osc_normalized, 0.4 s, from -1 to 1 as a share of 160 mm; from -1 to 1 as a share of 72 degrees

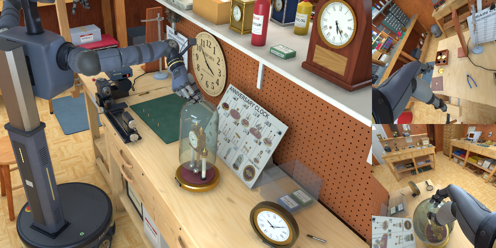R 58 -803 390, 18 -61 -77, -96 -26 -1, 20, tips 15 27 124, 24 65 125, 6 60 125, -10 43 56, -22 42 51. L 540 174 456, 0 0 -100, -100 0 0, 96, tips 15 12 123, 21 -106 124, 4 -106 125, -13 -107 122, -28 -104 102. Base. Camera -1114 -1381 1111, 74 40 -54, 48 -88 0

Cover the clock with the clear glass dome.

[0.001, 0.000, -0.227, 0.000, 0.000, 0.000, 0.89, 0.000, 0.000, 0.000, 0.000, 0.000, 0.000, 0.000, 0.000, 0.000, 0.000, 0.000, 0.000, 0.000, 0.000, 0.000, 0.000, 0.000, 0.000, 0.000, 0.000, 0.000, -1.00, 0.000, 0.000, 0.000, 0.000, 0.000, 0.000, 0.000, 0.000, 0.000, 0.000, 0.000, 0.000, 0.000, 0.000, 0.000, 0.000, 0.000, 0.000]
